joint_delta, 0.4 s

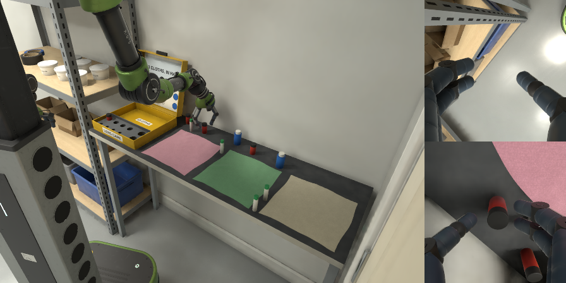R joints 10 13 69 -34 -57 -120, 566 -358 52, 0 0 -100, -54 84 0, 43, tips 0 -30 146, 12 29 147, -12 29 146. L joints 9 -36 118 0 -94 1, 269 250 82, 47 8 -88, -87 -15 -48, 50, tips 0 34 145, 12 -32 147, -12 -32 147. Torso joints 779. Base. Camera -578 -662 718, 82 19 -54, 24 -97 2

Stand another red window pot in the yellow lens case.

R499500499499501502491t500505500i500495500m500495500 L500500500500500500501t500500500i500500500m500500500 B500500500
